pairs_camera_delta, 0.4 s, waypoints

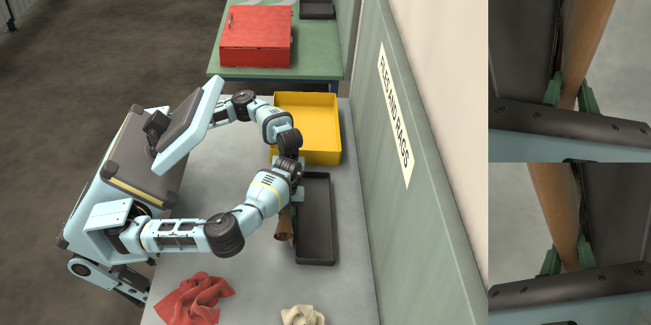R 141 181 1625, 3 77 64, 100 4 -9, 25. L 156 83 1741, 2 76 65, -99 -5 9, 25. Base. Camera 1276, -3 -76 -65

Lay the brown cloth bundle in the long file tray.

R: position x=-1 y=+0 z=-1 rotation rx=+0.1 ry=+0.0 rz=+0.1 grip=-5 | L: position x=+0 y=+0 z=+0 rotation rx=+0.1 ry=-0.3 rz=-0.2 grip=-3 | base forward=+11 left=+0 turn_left=+0.0
